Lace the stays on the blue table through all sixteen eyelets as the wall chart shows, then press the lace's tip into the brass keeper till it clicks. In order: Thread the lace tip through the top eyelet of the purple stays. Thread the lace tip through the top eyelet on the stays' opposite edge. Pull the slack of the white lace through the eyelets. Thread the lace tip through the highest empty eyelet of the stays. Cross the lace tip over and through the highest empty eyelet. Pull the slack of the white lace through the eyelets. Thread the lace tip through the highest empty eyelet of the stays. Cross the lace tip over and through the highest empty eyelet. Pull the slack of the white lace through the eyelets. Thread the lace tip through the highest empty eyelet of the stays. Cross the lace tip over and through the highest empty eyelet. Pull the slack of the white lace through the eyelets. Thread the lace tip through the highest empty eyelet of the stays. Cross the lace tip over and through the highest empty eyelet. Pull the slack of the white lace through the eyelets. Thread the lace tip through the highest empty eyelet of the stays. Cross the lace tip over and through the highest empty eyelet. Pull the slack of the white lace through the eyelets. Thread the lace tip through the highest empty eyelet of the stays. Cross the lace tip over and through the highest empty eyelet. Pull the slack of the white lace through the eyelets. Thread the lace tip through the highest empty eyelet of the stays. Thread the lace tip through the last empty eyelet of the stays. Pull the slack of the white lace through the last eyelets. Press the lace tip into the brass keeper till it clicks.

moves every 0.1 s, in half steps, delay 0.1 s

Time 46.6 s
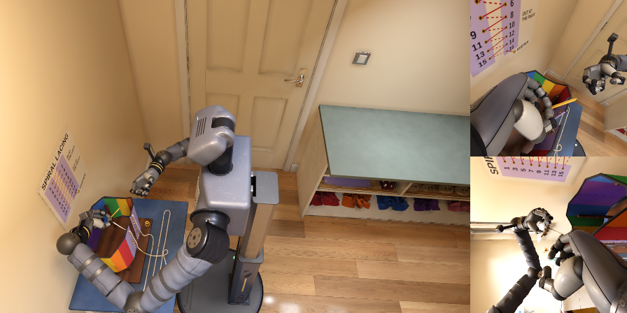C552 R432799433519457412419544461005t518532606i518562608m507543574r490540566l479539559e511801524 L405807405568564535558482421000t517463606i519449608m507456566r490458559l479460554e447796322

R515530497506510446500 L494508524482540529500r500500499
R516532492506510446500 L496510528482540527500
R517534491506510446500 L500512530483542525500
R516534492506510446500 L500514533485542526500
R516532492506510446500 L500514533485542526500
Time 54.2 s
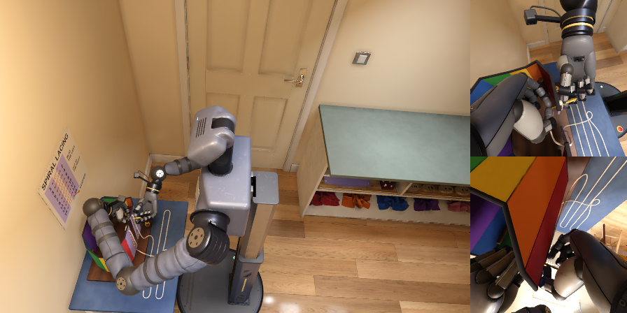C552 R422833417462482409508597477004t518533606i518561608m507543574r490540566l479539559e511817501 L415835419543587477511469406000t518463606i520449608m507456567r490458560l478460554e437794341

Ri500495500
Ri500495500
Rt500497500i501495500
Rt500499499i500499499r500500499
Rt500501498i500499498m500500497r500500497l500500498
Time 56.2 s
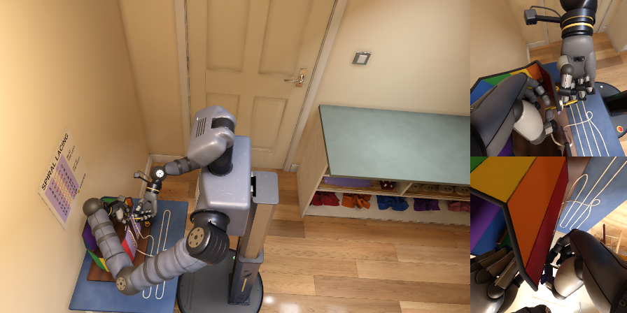C552 R421833417462482409508597477000t518537606i519552608m507543569r490541561l479540555e511817501 L415835419543587477511469406004t517468607i519443608m507456568r490458560l478460555e437794341

R509498502 L497494500500502500500m499500504r500501503l501501503
R526496502 L486478502500506503500t500499500i499500500m500500503r500500502
R538496504 L474468500502512504500r500500502l500500502
R542496505500498500500 L465468496502518504500m500500501r500500502
R543494510500494500500 L466464489502518507500l500500501
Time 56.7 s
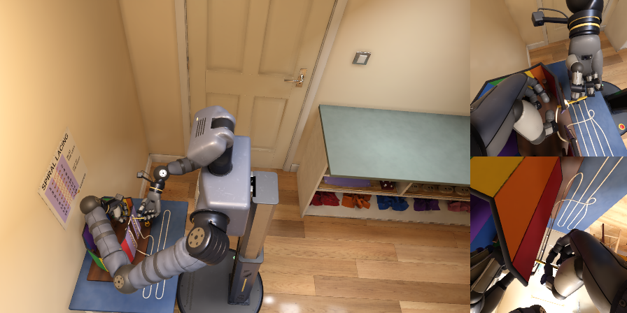C552 R426832417462482409508597477000t518537606i519552608m507543569r490541561l479540555e515816502 L412831419541588475507470405006t517468606i518438608m506457574r490460565l479461559e435792343

R539494518498486499500t500503499i500497499m500501499r500500499l500500499 L475450483505512509500
R540494523498480499500 L498434480510502513500
R539494528501474498500m500500499 L523416480518490519500
R541492532501470498500i501497498m500500499r500501499 L536424483519484518500e517500432
R539490538500468500500 L524458488511490509500
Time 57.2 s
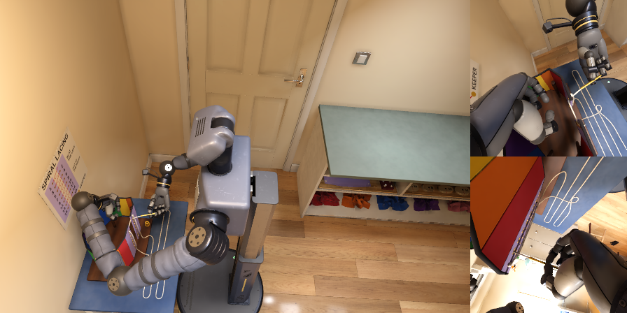C552 R437831422475482405513597479000t518537606i519552608m507544568r490541560l479540554e518810511 L408816415530593480505478403006t517468607i518438608m506457574r490460566l479461559e433787337

R535490543501468498500m500500499l500500499
R528488552502468497500t500504498i500496498
R524484557504468495500m500500499r499500499
R523482558504470495500l500501499
R526480558504470495500m500500499
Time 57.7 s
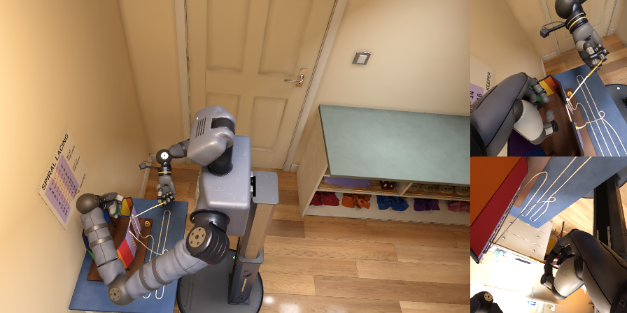C552 R447828434502485401520597486000t518537606i519552608m507544567r490542559l478540553e513802522 L411811414527595486510483402006t517468607i518438608m506457574r490460566l479461559e435787332

R526480558504468495500
R518484549504474495500
R509492527502486497500
hold
Rt500503499i501497498m500500501l501499501
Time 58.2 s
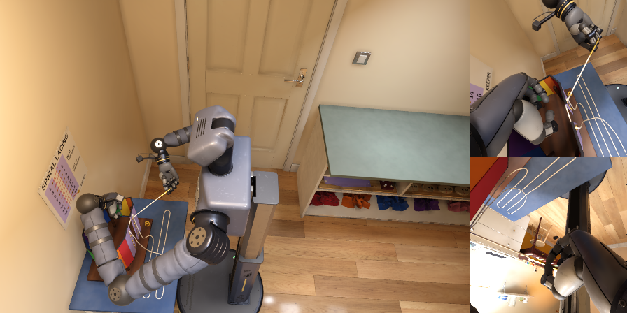C552 R453824447524488404526596494000t518537606i519552608m507544566r490542559l478541553e508795530 L411811414527595486510483402006t517468607i518438608m506457574r490460566l479461559e435787332

Rr500500501
Rm499500502
Rl500500501
hold
Re488478516
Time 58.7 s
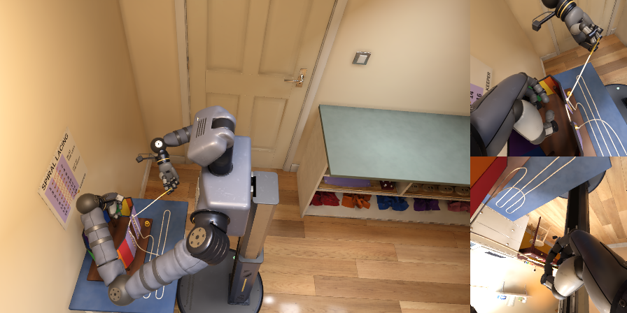C552 R454824447524488404526596494000t518537607i520552608m506544567r490542560l479540554e508795529 L411811414527595486510483402006t517468607i518438608m506457574r490460566l479461559e435787332

Re475456532
Re469448537
R500502500e470452532
Re469456527
Re470458522
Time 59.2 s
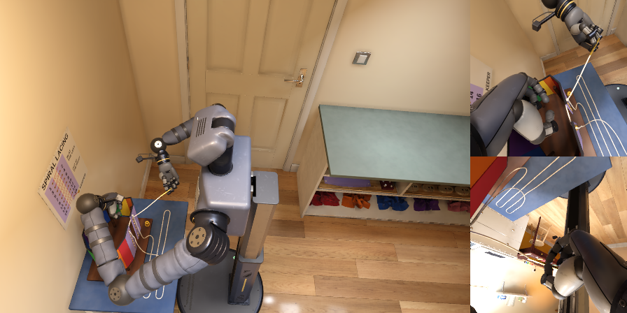C552 R454824447524487404527596494000t518537607i520552608m506544568r490542560l478540554e503786536 L411811414527595486510483402006t517468607i518438608m506457574r490460566l479461559e435787332

Re471458521
Re472462516
Re479470511
hold
hold
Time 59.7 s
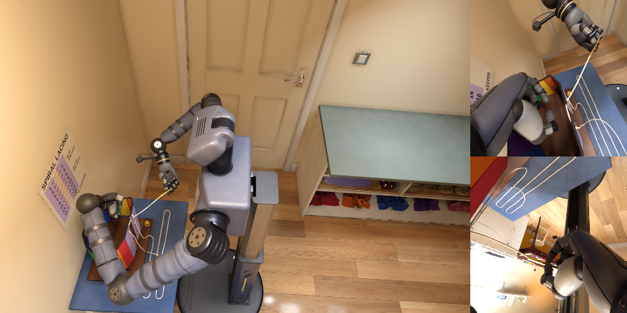C552 R453824447524487404526596494000t518537607i520552608m506544568r490542560l478540554e495776541 L411811414527595486510483402006t517468607i518438608m506457574r490460566l479461559e435787332

hold
hold
hold
hold
hold
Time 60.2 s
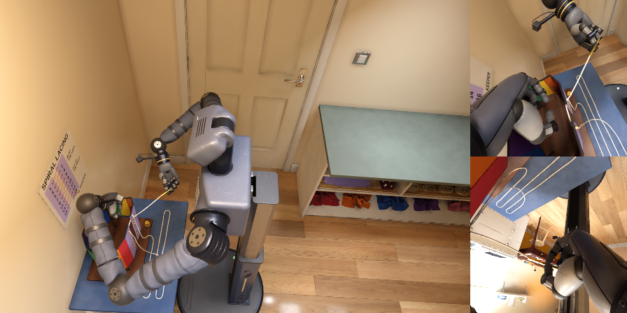C552 R454824447524488404526596494000t518537607i520552608m506544568r490542560l478540554e495775541 L411811414527595486510483402006t517468607i518438608m506457574r490460566l479461559e435787332

Lt501503504i499496505m500500504r500500501
Lt501514514i497483515m499498520r500503512l501501504
Lt500530517i499469516m498478542r498488541l501499526
Lt498537511i502466508m497445544r497461553l497476546
Lt499527502i503478500m499448527r497435538l491441538
Lt498514498i505490498m500467507r499446513l492439514
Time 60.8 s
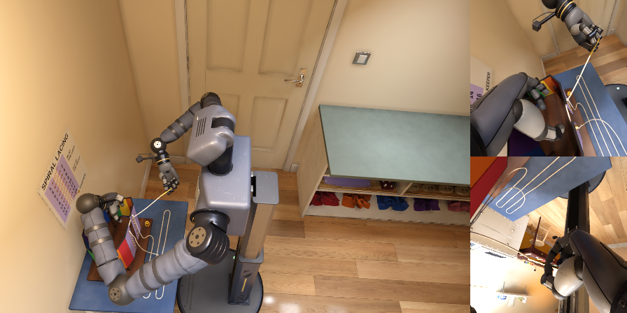C552 R454824447524488404526596494000t518537607i520552608m506544568r490542560l478540554e495775541 L411811414527595486510483402064t517498625i516405626m504433619r488448609l479459590e435787332

Lm501483500l497466496
Li502498500r500491498l500487494
Lr500497499l501494497
Lt500499501i500502501m500500499r500500499l500499500
R523490523506498505500 L506498502502496501500t500485502i500512502m500509500r500509500l501507504
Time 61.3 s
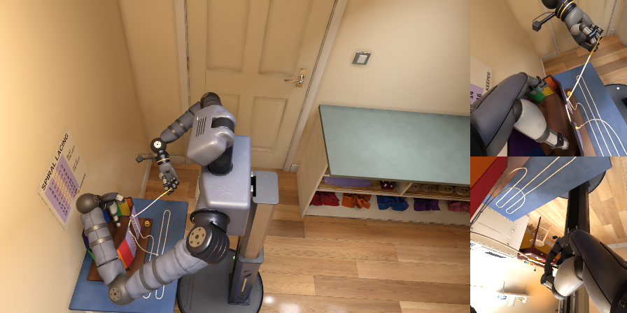C552 R454824447524488404526596494000t518537607i520552608m506544568r490542560l478540554e495775541 L411811414527595486510483402096t515512623i521394624m504394626r487394622l472397603e435787332

R559474558515496509500 L511496506505492504500t500483501m500512500r500512500l500508504
R584464581520496513500 L515496507508488503500i500512500m500512500r500512500l500509504
R595462586522496514500 L519494508506488502500t500490500i500509500m500512500r500511500l500508503
R593462585523494513500 L519494505506488502500t500486500i500509499m500512500r500512500l501508502
R591462585523494513500e526312482 L516496505508488503500t500486500i500510500m500512500r500512500l500514501
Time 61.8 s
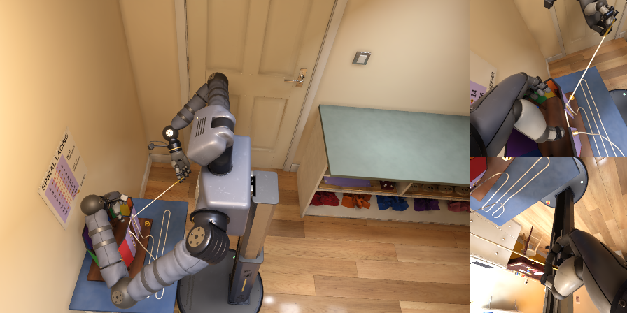C552 R469818462527503404518598508000t518537607i520552608m506544568r490542560l478540554e504747549 L414811416526596492517487402068t515494624i521411626m504410625r487409622l472408608e437789330

R588462586521494512500 L514498505508488503500t500489500i500511500m500512500r500512500l500512500
R588462586520494510500 L514498505506486502500t500491500i500512500m500512500r500512500l500510500
R592462584514496505500t501503498m500500499 L518496506506486502500t500493500i500512500m500511500r500511500l500505500
R592460584504500498500t501504498i501495497r500500499l501500499 L518494509506488502500t500498499i500502499m500501499r500506500l500505500
R589460584490504487500m500500498 L518496509506488502500t500494498i500504499m500502499r500503500l500505500
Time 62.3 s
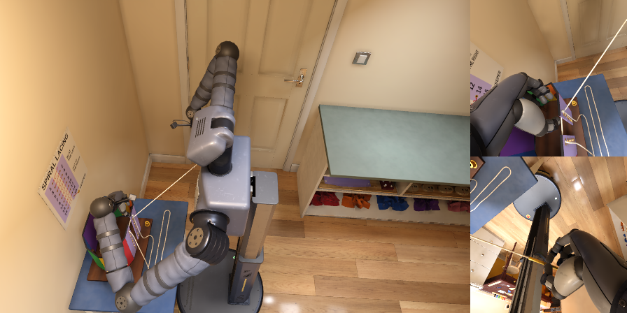C552 R493809484530523407508596526000t518537607i520552608m506544568r490542560l478540554e513704539 L418810418524597501529494405032t515476625i521428626m504429626r487429622l472425609e441792327

R586460582477508477500r500500498l500501499 L517496508508488503500t500501500i500502500m500501500
R584458581470510470500m500500498l500501499 L514496508506488505500t500497500i500505500m500503500r500501500
R584458581466510466500r500501499 L514498508505488504500t500497500i500504500m500502500
R586458579464510465500 L517498508506488502500t500502500i500499500m500499500
R588458579464512465500 L517496508506488502500t500498500i500501500m500501500
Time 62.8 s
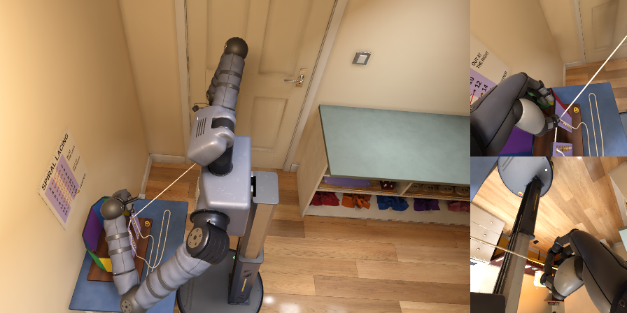C552 R516797506524499403530595506000t518537607i520552608m506544565r490542558l478541553e518698535 L422809420520598509540500408024t515472624i521434625m504432625r487432622l472430609e444795325

R590458577464512465500 L517496508506488502500t500502501i500499501
R588458576464512465500 L518496506508488503500
R585458573470508470500 L518496506508486503500i500499500
R582456571477506477500 L517496508506486502500
R574456565492500491500 L517496508506488502500
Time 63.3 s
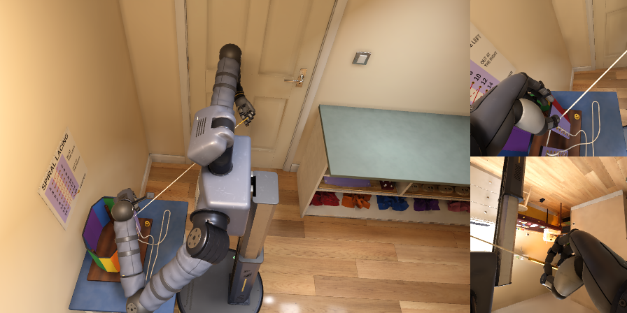C552 R539784526507465407555579474000t518537607i520552608m506544565r490543558l478541553e514711542 L426807422516597517550507414026t515474625i521433626m504433625r487432622l472430609e449799324

R565456560508494506500 L517496508506488502500
R558454555524488518500 L518496506508488503500
R554454552532484527500t500503499i499497498 L516496505508488503500
R552454550535482530500m500500502r500499501l501499501 L518496503506488502500
R552454550537482531500i500497498r500499502 L518496506506488502500
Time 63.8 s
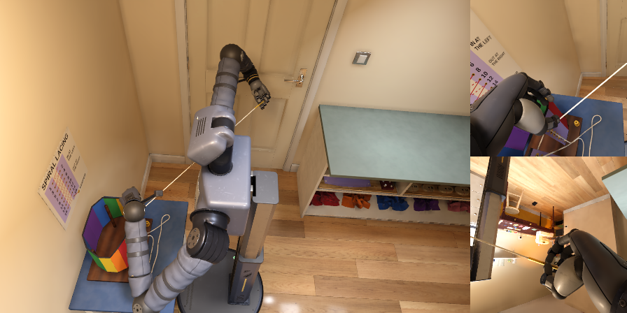C552 R556773542514476404550585486000t518537607i520552608m506544565r490543558l478541553e516708541 L430806425512596525560513421026t515474625i521433625m504433625r487432622l472430609e453803324

R552454550537482531500m500500502l500499502 L517498508506488502500
R552456550537482531500m500500502l500500501 L517496508508488503500
R553456549537484531500e566464455 L518498509505488504500
R553454549537484531500e574474454 L517502511505490504500
R554454547537484531500e567486459 L516510512504494501500
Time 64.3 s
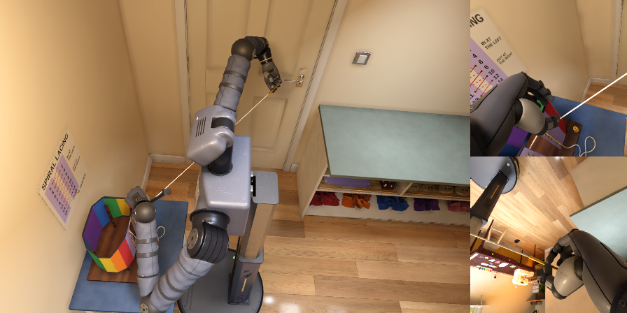C552 R570762556531515406524594523000t518537607i519552608m506544567r490542560l478540554e528696531 L434806427506595531568519429026t515474625i521433625m504433625r487432622l472430609e458807326

R554454547537484531500e557496466 L512518514502496501500
R553454546537484531500 L509524517
R552454548537484531500 L508526522
R553458546535484530500 L510526520
R553460543532484527500 L509524517
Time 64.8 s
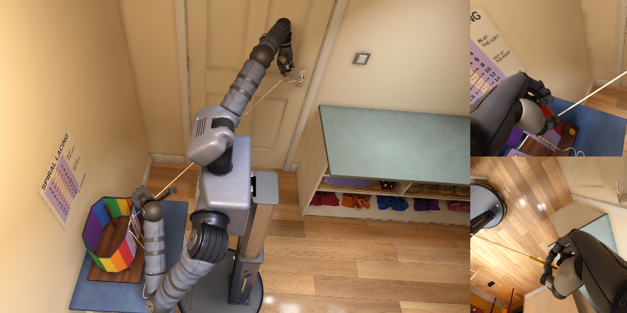C552 R585752569533554423492583555000t518537607i519552608m506544568r490542560l478540554e545696522 L437810431504594533570521432026t515474625i521433625m504433625r487432622l472430609e462811329

R543468533527488521500 L509522515
R522484517516494512500
hold
hold
hold
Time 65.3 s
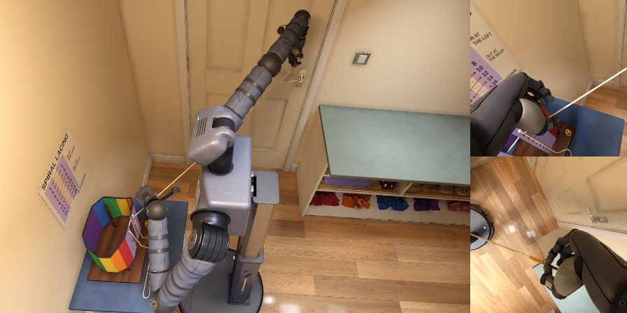C552 R593746577529573438474568568000t518537607i519552608m506544568r490542560l478540554e552706523 L439814434504594533570521432026t515474625i521433625m504433625r487432622l472430609e465813331

R501498498
hold
L502500501
hold
hold
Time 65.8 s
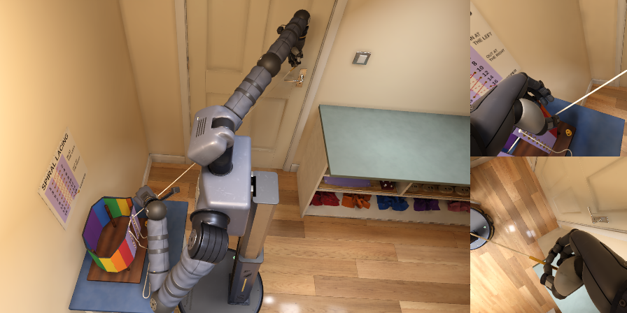C552 R593746576529573438474568568000t518537607i519552608m506544568r490542560l478540554e551706524 L439814434504594533570521432026t515474625i521433625m504433625r487432622l472430609e465813331

hold
hold
hold
hold
hold
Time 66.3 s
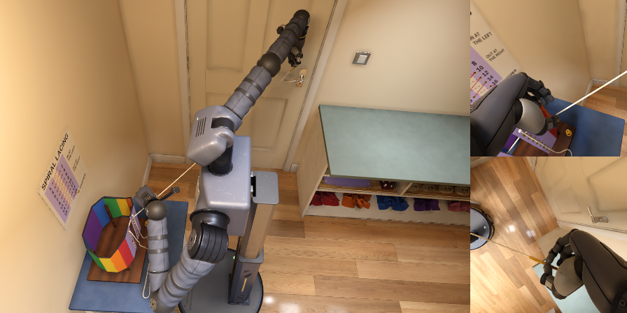C552 R593746576529573438474569568000t518537607i519552608m506544568r490542560l478540554e551706524 L439815434504594533570521432026t515474625i521433625m504433625r487432622l472430609e465813331

L500502500
L499514504501500498500
L501526508
L503532510
L503532512
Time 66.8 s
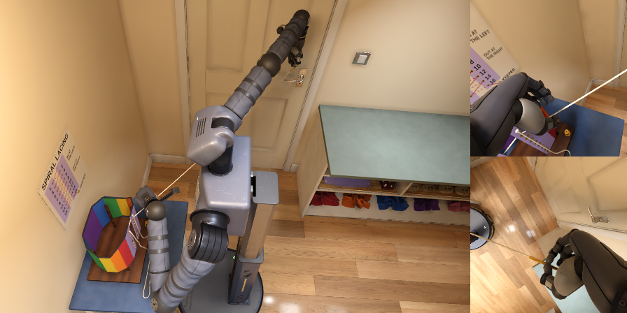C552 R593746576529573438474569568000t518537607i519552608m506544568r490542560l478540554e551706524 L439817435505594533570521432026t515474625i521433625m504433625r487432622l472430609e466814331

L501532511
L501530511501500498500
L502520507
hold
hold
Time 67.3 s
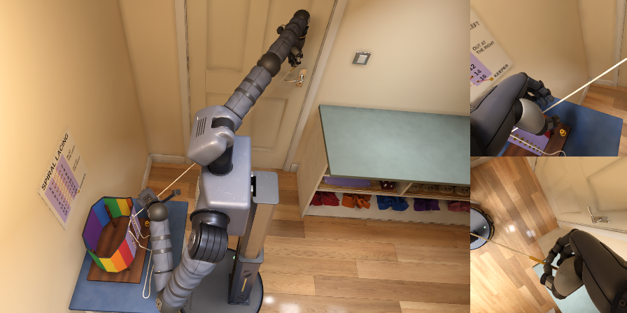C552 R593746577529573438474569568000t518537607i519552608m506544568r490542560l478540554e551706524 L440825438505594534570520432026t515474625i521433625m504433625r487432622l472430609e469815332

Lt500495500i500504500m500503501r500505500l500504500
L498500499t500494500i500505500m500504501r500506500l500505500
Li500505500m500505500r500506500l500506500
Lt500495500i500505500m500506500r500506500l500506500
Lt500495500i500505500m500506500r500506500l500506500
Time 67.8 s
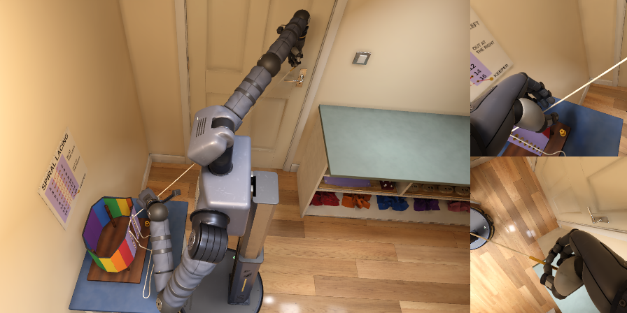C552 R593746577529573438474569568000t518537607i519552608m506544568r490542560l478540554e551706524 L440825438505594534570521432015t515468625i521438626m504437626r487438622l472436610e469815331

Lt500495500i500506500m500505500r500506500l500506500
Lt500495500i500506500m500506500r500506500l500506500
Lt500495500i500506500m500506500r500506500l501506500
Lt500495500i500506500m500506500r500506500l501506500
Lt500494500i500506499m500506500r500506499l500506500
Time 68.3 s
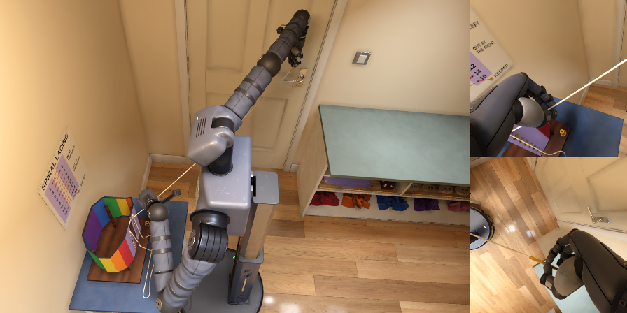C552 R593746576529573438474569568000t518537607i519552608m506544568r490542560l478540554e551706524 L440825438505594534570521432000t515460625i521447626m504447626r487448622l472446610e469815331

Lt500494499i500506498m500506499
Lt500494499
Lt500494498m500501499
Lt500490496i499506498m500502498
Lt501487495i499508497m500503498
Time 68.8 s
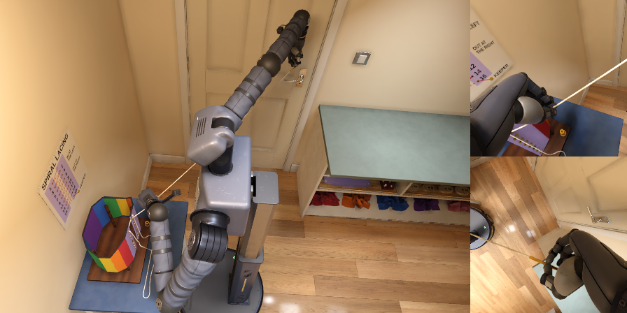C552 R593746577529573438474569568000t518537607i519552608m506544568r490542560l478540554e551706524 L440825438505594534570521432000t515458625i521449626m504451626r487453621l472451610e469815331

hold
hold
hold
R459536488489488511500 L503458492510502490500
R417572476477476523500 L505418486519504482500
R398586469471470528500 L506400482523504477500
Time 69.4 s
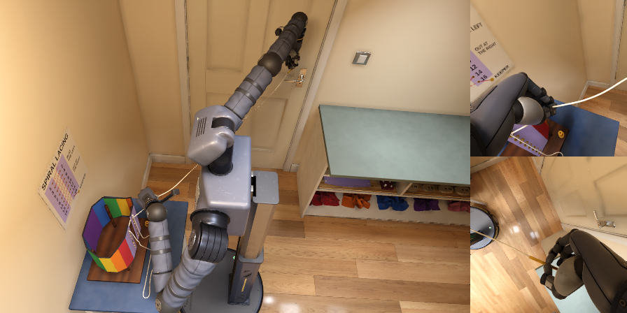C552 R588751575529571436467571562000t518537607i519552608m506544568r490542560l478540554e552704522 L440819437510592538571521432000t515456624i521449626m504452625r487453621l472451610e469815331

R399586470472472529500 L505402484524504476500e467478487
R400588473472472529500 L507400485524506476500
R400588473472472529500t500504498i501496498 L508400486524506476500
R400588473472472529500m500500499 L511402486524506476500
R401588471472472529500i501495497r500500499l500500499 L508402483524506476500
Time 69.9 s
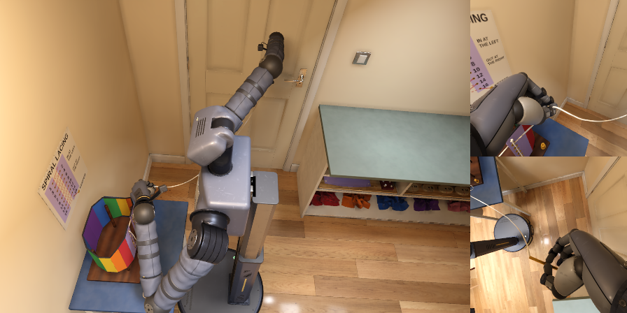C552 R561774567531560426436570531000t518537607i519552608m506544568r490542560l478540554e553706522 L443792434530577556572520434000t514456624i521449626m504452625r487452622l472451610e461810328

R400584468474472528500m500501498e490550533 L506398476523506477500
R399578464478474526500i500496498e483540532 L503394470523506477500
R396564455487476520500 L502390458522508479500
R393550445495478516500i501496497r500501499 L499386449522512482500
R391534435504482511500t500505497i501495496l501501499 L500382442523512483500e465468490
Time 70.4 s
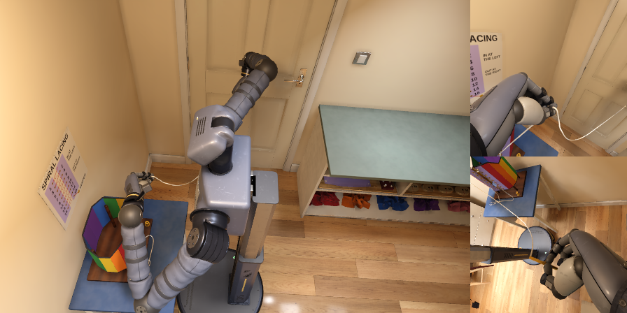C552 R533794557537553424418557499000t518537607i519552609m506545566r490542559l478540553e551717530 L444764426548557567572519433000t514456624i521449626m504452625r487452622l472451610e453804326

R390524427509484507500m500500499 L499380439523512483500e464468497
R389518424512484504500i501495497r500500499 L501380440521512483500e463464499
R388518426514486505500 L500382442521512483500
R388520429514486505500 L499382443522514482500
R388520429514486505500 L499382443522514482500
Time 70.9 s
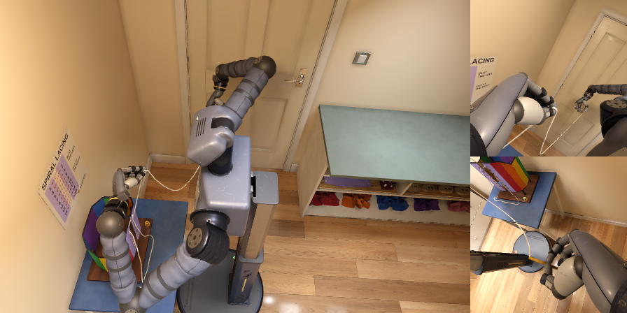C552 R504801538545561436416553491000t518537607i519552608m506545565r490542558l479541552e549713530 L444731410562534570568522430000t514456624i521450626m504452625r487452622l472451610e443794324

R388520426514486505500 L500382442523512483500
R389518424512484507500 L502382438523510483500
R389518424514484505500 L506386434522506484500e470454500
R389520424514486505500 L508388428522504484500e475454493
R389520424511486506500 L512390423522502484500e481452482
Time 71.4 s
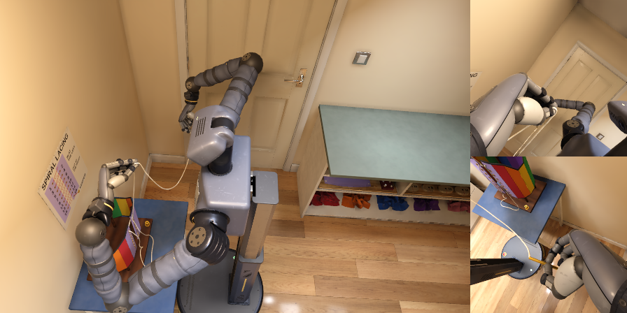C552 R474806519552570451415551484000t518537607i519552608m506545565r490542558l479541552e536716538 L445700394571510569565526429000t514456624i521450626m504451625r487451622l472451610e434782324

R391518425511484506500 L514392420523500483500e486452476
R395516423514484505500t500504498i501496497 L516394421523498483500e488450476
R402508421514486505500 L516396421522498484500
R423488417508486506500i501495497 L514394420524498486500
R447466411505486504500i500496497 L515394418524498486500
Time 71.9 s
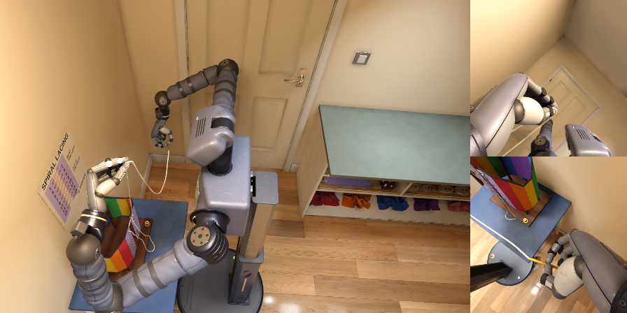C552 R446810500554577466416549477000t518537607i520552608m506545565r490542558l479541552e513733548 L448671373571486569570530435000t514456624i521450625m504451625r487452622l472451610e431768318

R477440406502486504500t500503498i500496498m500500501 L518394418522498484500
R498422402501486506500r500500501l500500501 L521392418523498483500
R510412399500488503500m500499502 L521392418525498484500
R511410397499488502500t500504498 L523394419525498484500
R510410399497486500500i500496497m501500500 L525396418527496485500
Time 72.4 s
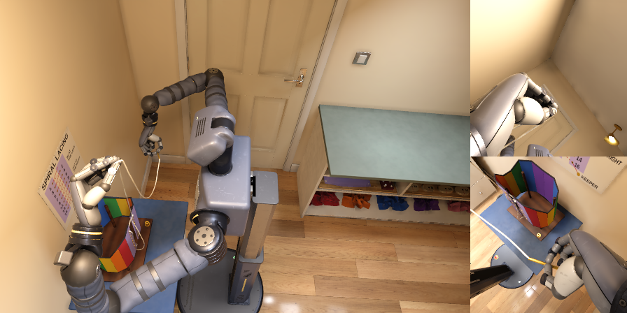C552 R441792475556579474418547468000t518537606i520552608m506544566r490542559l478541553e497746548 L451642352566462565575532443000t513456624i521450625m504451626r487452622l471451610e431751309

R510410399497486500500t500505498m500501499r500500499e388532471 L529400416527494485500
R511408397497486500500l500500499 L539402414528492486500
R512408396497486500500i501495497m500500499 L549406411528490486500
R512408396497486500500 L556410412528488486500
R513408399499486502500 L556410412531488486500
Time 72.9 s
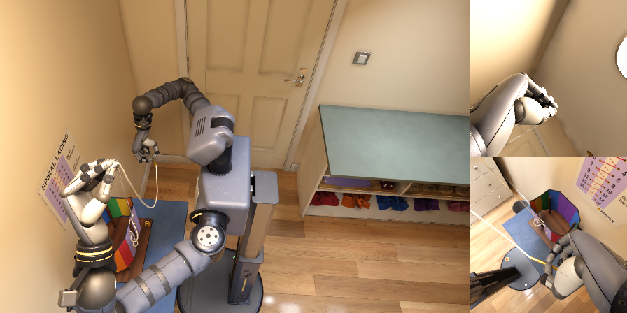C552 R444768448557579480422545456000t518537607i519552608m507544565r490542558l478541552e467753539 L460616330555440557583535456000t513456624i521450625m504451626r487452622l471451610e440735298

R513408399498488503500 L555410413531488486500
R511410397496488502500 L553410415528490486500
R511410397497486500500 L554410418528490486500
R512408400497486500500 L551410418531488486500
R512408400497486500500t500504498i501496497 L551410418531490486500
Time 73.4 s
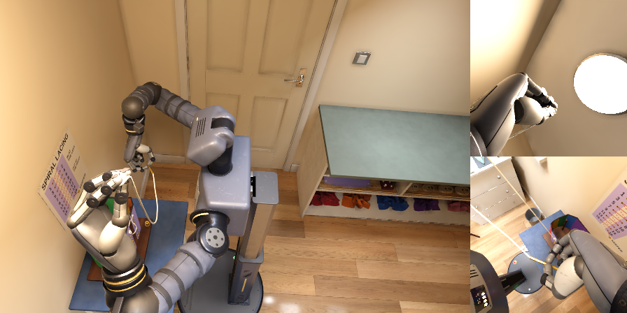C552 R446744421558580486427543446000t518537607i519552608m507544565r490542558l478541552e436740513 L473591307542421544590534474000t513456624i521450625m504451626r487453621l472451610e456718289

R512410400498488503500i501495497 L554412418530492488500
R512410400498488503500 L552418424530500490500
R512410400496486502500e495410402 L548426428531508493500
R510410402496486502500e520388419 L546434434531520499500
R508416408496490502500e529398424 L541444443530526503500
